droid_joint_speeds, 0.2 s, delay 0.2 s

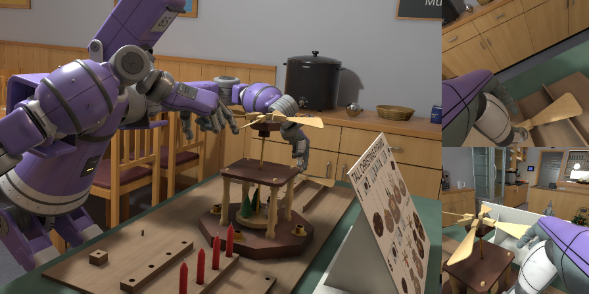R joints 114 66 -48 124 89 -65 56, 487 -130 278, 8 55 -83, 96 20 22, 59, tips 15 -4 124, 15 97 125, 6 43 75, -10 41 66. L joints 133 68 -102 101 59 -97 126, 540 430 73, 20 -6 -98, -1 -100 6, 13, tips 15 -27 125, 15 -66 125, 7 -44 74, -10 -40 66. Torso joints 318. Base. Camera 912 -962 485, -42 87 -25, 89 45 6

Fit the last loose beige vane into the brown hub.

[0.00, 0.01, 0.00, 0.00, 0.00, 0.00, 0.00, 0.38, 0.000, 0.000, 0.000, 0.000, 0.000, 0.000, 0.000, 0.000, 0.000, 0.000, 0.000, 0.000, -0.11, -0.04, 0.00, -0.06, 0.00, 0.11, 0.04, 0.86, 0.000, 0.000, 0.000, 0.000, 0.000, 0.000, 0.000, 0.000, 0.000, 0.000, 0.000, 0.000, 0.000, 0.000, 0.000, 0.00]
